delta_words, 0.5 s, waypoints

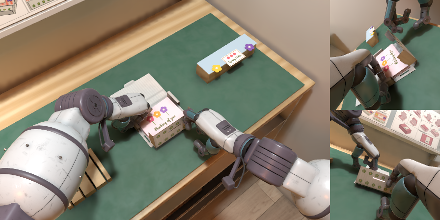R 60 732 380, -40 88 26, -43 -43 79, 16, tips 24 33 134, 25 84 136, 9 54 93. L -110 757 440, -5 99 14, -77 5 -63, 0, tips 24 -43 132, 27 -68 135, 9 -55 79. Base. Camera 1579, -2 84 54, 100 2 0

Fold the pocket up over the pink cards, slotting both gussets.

R left 4 down 3 away 5 close 1t500500500i500500500m500500500 L down 6 tipnear 1 tipleft 1 open 1t501487493i502509496m500500501 B500500500
